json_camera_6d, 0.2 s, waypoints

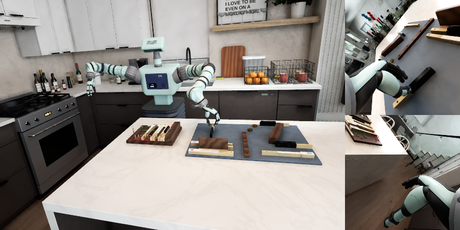R -586 -158 1610, 8 94 33, -3 33 -94, 81, tips 13 -10 103, 20 89 104, 5 90 105. L 228 51 1263, 7 94 33, -96 -2 28, 17, tips 12 -25 104, 20 -54 105, 6 -55 106. Base. Camera 1450, -8 -94 -33
{"right": {"position": [-0.586, -0.158, 1.610], "rotation": [0.997, -0.062, -0.055, -0.032, 0.328, -0.944], "gripper": 0.081, "thumb": [0.013, -0.010, 0.103], "index": [0.020, 0.089, 0.104], "middle": [0.005, 0.090, 0.105]}, "left": {"position": [0.228, 0.051, 1.263], "rotation": [-0.270, 0.336, -0.902, -0.960, -0.021, 0.279], "gripper": 0.017, "thumb": [0.012, -0.025, 0.104], "index": [0.020, -0.054, 0.105], "middle": [0.006, -0.055, 0.106]}, "base": [0.000, 0.000, 0.000]}

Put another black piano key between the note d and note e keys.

{"right": {"position": [-0.586, -0.158, 1.610], "rotation": [0.996, -0.063, -0.055, -0.032, 0.328, -0.944], "gripper": 0.081, "thumb": [0.012, -0.010, 0.103], "index": [0.020, 0.089, 0.104], "middle": [0.006, 0.090, 0.105]}, "left": {"position": [0.229, 0.075, 1.272], "rotation": [-0.278, 0.334, -0.901, -0.957, -0.017, 0.290], "gripper": 0.017, "thumb": [0.012, -0.024, 0.104], "index": [0.020, -0.053, 0.105], "middle": [0.006, -0.054, 0.105]}, "base": [0.000, -0.001, 0.000]}
